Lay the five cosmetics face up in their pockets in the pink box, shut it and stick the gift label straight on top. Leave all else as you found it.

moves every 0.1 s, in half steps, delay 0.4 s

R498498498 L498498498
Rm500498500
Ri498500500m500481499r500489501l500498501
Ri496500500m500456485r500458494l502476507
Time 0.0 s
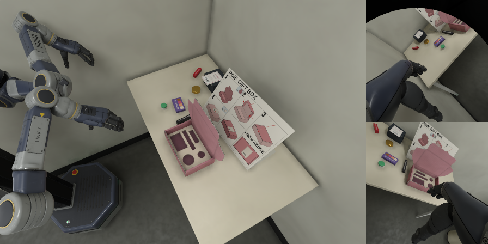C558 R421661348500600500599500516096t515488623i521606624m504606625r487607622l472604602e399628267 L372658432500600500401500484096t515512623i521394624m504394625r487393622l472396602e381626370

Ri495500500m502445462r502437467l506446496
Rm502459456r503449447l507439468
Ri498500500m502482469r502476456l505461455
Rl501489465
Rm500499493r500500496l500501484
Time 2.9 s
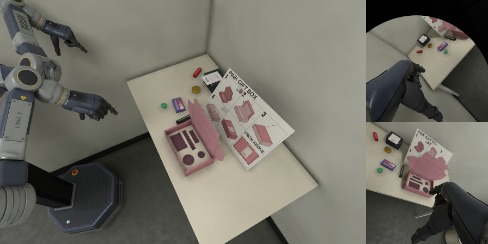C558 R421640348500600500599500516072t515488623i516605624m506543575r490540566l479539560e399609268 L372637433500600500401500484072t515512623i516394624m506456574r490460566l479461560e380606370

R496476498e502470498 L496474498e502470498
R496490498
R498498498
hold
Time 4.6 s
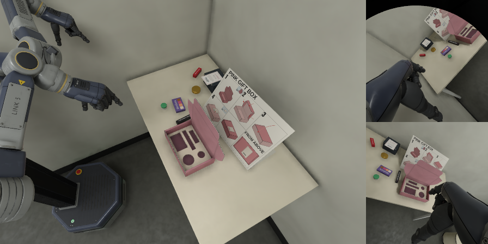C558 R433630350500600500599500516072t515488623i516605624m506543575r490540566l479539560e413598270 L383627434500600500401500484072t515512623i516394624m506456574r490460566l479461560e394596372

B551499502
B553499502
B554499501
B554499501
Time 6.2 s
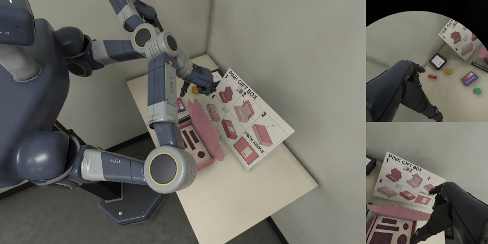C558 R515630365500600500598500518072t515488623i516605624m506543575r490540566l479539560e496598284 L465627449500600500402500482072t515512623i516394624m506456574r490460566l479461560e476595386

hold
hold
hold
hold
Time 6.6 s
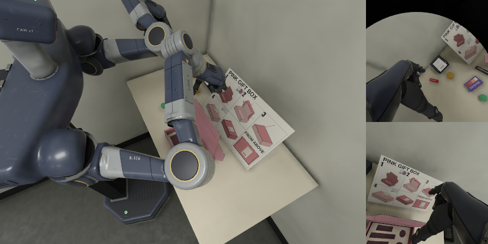C558 R522630367500600500598500518072t515488623i516605624m506543575r490540566l479539560e501598285 L472627450500600500402500482072t515512623i516394624m506456574r490460566l479461560e481595387

hold
R506512462502506500500t500505501i500495501
R511524421504510498500t500512501i500489501
R508532408504512498500t500512501i500488501e484526415
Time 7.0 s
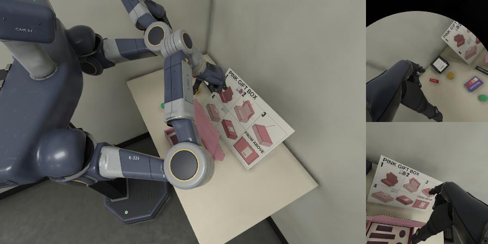C558 R522630366500600500598500518072t515488623i516605624m506543575r490540566l479539560e501598285 L471627450500600500402500482072t515512623i516394624m506456574r490460566l479461560e481595387

R504540412504514498500t500513500i500487500e481528421
R493554424504516498500t500512500i500487500e481536431
R479564439504518498500t500513500i500487500e481536443
R470572453504518498500t500513500i500487500e484534461
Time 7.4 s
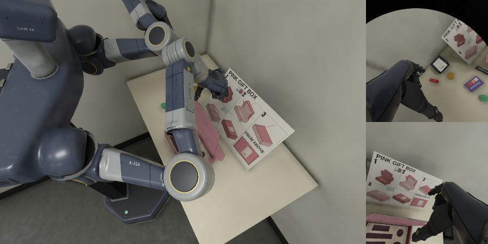C558 R524634356501600502599499513059t515496624i516597625m506543575r490540566l479539560e500602272 L471627450500600500402500482072t515512623i516394624m506456574r490460566l479461560e481595387

R464578464504518498500t500511500i500495500
R461580470504516498500t500503500i500495500
R457580474504516500500t500502500
R455580476504516500500t500502500e498538492
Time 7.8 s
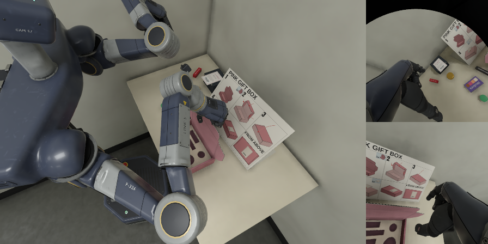C558 R522647340503600505600497500036t515511624i516581625m506543575r490540566l479539560e495610259 L471627449500600500402500482072t515512623i516394624m506456574r490460566l479461560e481595387

R459574478502516498500t500509499i500492499m500500499r500500499l500500499e498532496 Le500500498
R475544485502510498500t500502500i499499500r500501500
R490512496t500508499i500491499r500501499
Rt500497500i500503500m500500501r500500501
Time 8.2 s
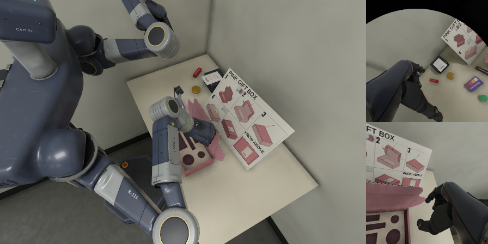C558 R514665334505600508599496487026t515518624i516575625m506543575r490540566l479539560e494619255 L471627450500600500402500482072t515512623i516394624m506456574r490460566l479461560e481595387

Rm500500501
hold
Ri499502501
hold
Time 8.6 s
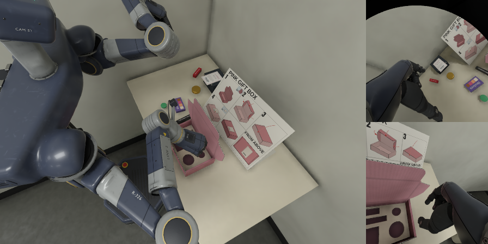C558 R510673331507599510598495481017t515525624i515569625m506543574r490541566l479539559e494622255 L471627450500600500402500482072t515512623i516394624m506456574r490460566l479461560e481595387

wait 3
L496498502
L496494508502496500500
L499488522506488502500e508520510
L502482536512480505500e515540517
L502474548516474507500e517550525
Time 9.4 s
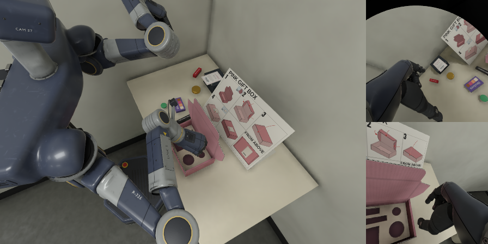C558 R510673331506599509598495481023t515520624i515574626m506543574r490540567l479539559e494622255 L471627450500600500402500482072t515512623i516394624m506456574r490460566l479461560e481595387

L507466558520468505500e517558533
L511460564524464505500e516568543
R496498498 L519458565528462507500e512578548
L531460563530462507500e506588554
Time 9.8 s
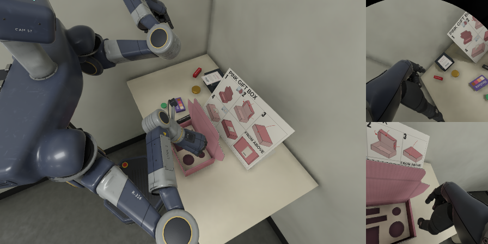C558 R510673331506599509598495481023t515520624i515574626m506543574r490540567l479539559e494622255 L472624456497600507404499471072t515512623i515394624m506456574r490460566l479461560e484602391

L545468558530464505500e498596556
L558484552530470505500e489602559
L570504547528474505500e477604563
L580532543522478505500e465604564
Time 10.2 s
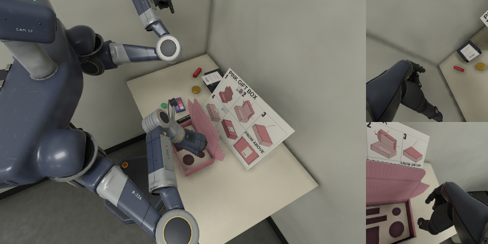C558 R509673331507599509598495481023t515520624i515574626m506543574r490540567l479539559e494622255 L475615471487596523416502445072t515512623i515394624m506456574r490460566l479461560e486618402

L582564536516482505500e456600554
L579596531510486506500e448596548
L571622525504490506500e440590543
L557642520498490504500e437582535
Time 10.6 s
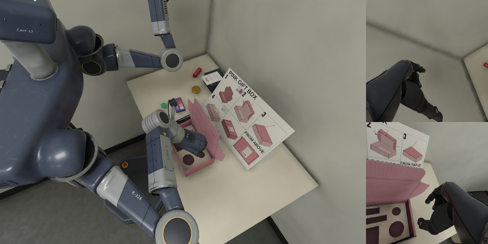C558 R509673331507599509598495481023t515520624i515574626m506543574r490540567l479539559e494622255 L489613483475589539430512429072t515512623i515394624m506456574r490460566l479461560e481640416

L539652512494490504500e439572525
L522652505492492504500e441562519
L510642498490492502500e446550512
L500626494488490503500e454540506
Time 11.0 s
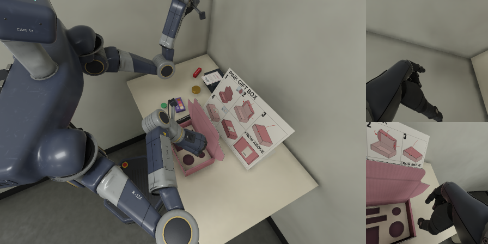C558 R509673331506599509598495481023t515520624i515574626m506543574r490540567l479539559e494622255 L506636489466584541438512423072t515512623i515394624m506456574r490460566l479461560e469660426

L494602492490492502500e464530504
L492574492492494500500e474522501
L494544494e486512501
L496516496498500500500
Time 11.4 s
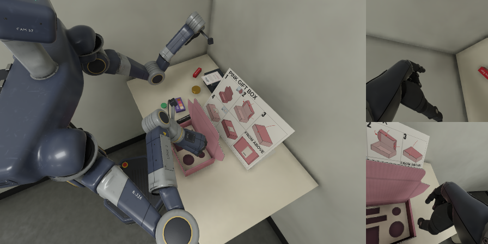C558 R509673331506599509598495481023t515520624i515574626m506543574r490540567l479539559e494622255 L511669490460586533443505418072t515512623i515394624m506456574r490460566l479461560e457672429

hold
hold
R498500500 L498498498
hold
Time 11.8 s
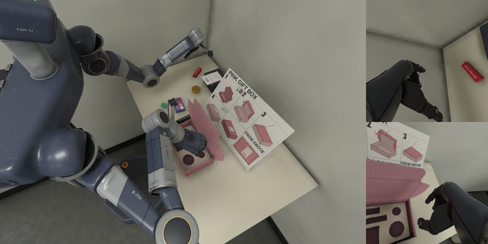C558 R509673331506599509598495481023t515520624i515574626m506543574r490540567l479539559e494622255 L510684489458587527447500416072t515512623i515394624m506456574r490460566l479461560e452675429

hold
L496498498
hold
L496498498
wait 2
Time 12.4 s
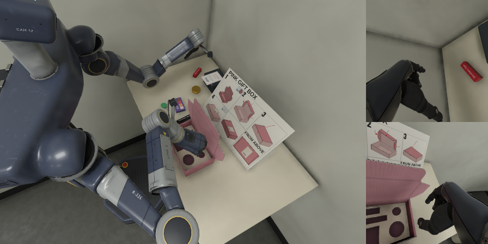C558 R509673331506599509598495481023t515520624i515574626m506543574r490540567l479539559e494622255 L510684489458587527446500416072t515512623i515394624m506456574r490460566l479461560e452675429

R493530530502514502500 L486510503494508490500
R489560563506526504500 L474522507487516481500
R487570575508530504500r500500499e539558606 L470526511485520477500
R487570575508530502500e525558603 L470526511483522477500
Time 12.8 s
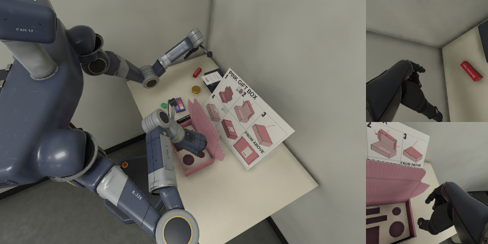C558 R509673331506599509598495481023t515520624i515574626m506543574r490540567l479539559e494623255 L509684488458587527446500416072t515512623i515394624m506456574r490460566l479461560e452675429

R485570573508530502500e512560600 L468524509483520477500
R485568573508532504500e502558596 L470524507485520477500
R487566573508532502500e494554594 L470524507485520477500
R485562577510532500500e486550595 L470526509485520477500
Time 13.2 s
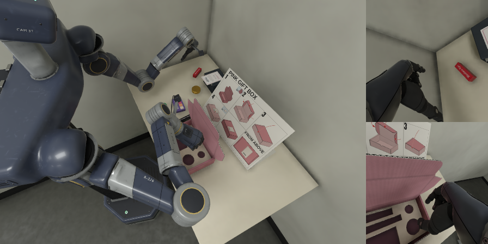C558 R507688347506599513592500460023t515520624i515574626m506543574r490540566l479539559e502635277 L505690490476595521435500424072t515512623i515394624m506456574r490460566l479461560e443682427

R484552583510532498500e478544599 L470526509485520477500
R484542589508532494500e470534603 L472522507485518479500
R484528591506532490500e463522610 L482514505491512486500
R482514593505532488500e457508614 L494504500
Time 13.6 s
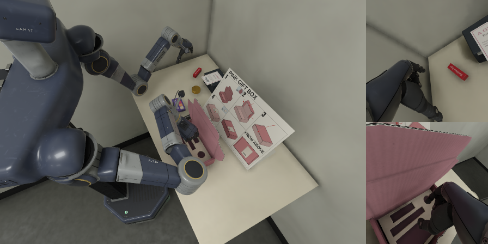C558 R504703364509598518579504439024t515520624i515574626m506543574r490540566l479539559e500647299 L499696492496599512424505435072t515512623i515394624m506456574r490460566l479461560e434687424

R482506591505530488500e449498612
R484506585505526486500e441494607
R486524557504518490500e449500574
R493540526502508494500
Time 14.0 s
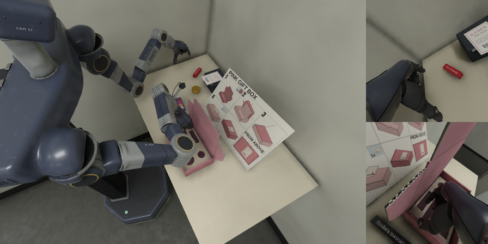C558 R501710385520596518562502421024t515520624i515574626m506543574r490540566l479539559e492652324 L496700493507600505419509442072t515512623i515394624m506456574r490460566l479461560e430689423

R498528506
R500508498502500500500
hold
hold
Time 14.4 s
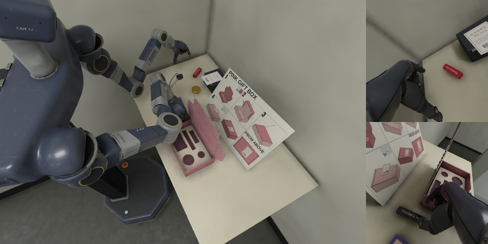C558 R499715398529594516549499413024t515520624i515574626m506543574r490540566l479539559e481653340 L496700493507600505419509442072t515512623i515394624m506456574r490460566l479461560e430689423

R498518500t500503500i500496499
R498538500i500494499m500500499
R498540498i500497500m500501500
R498532498t500503500i500496500
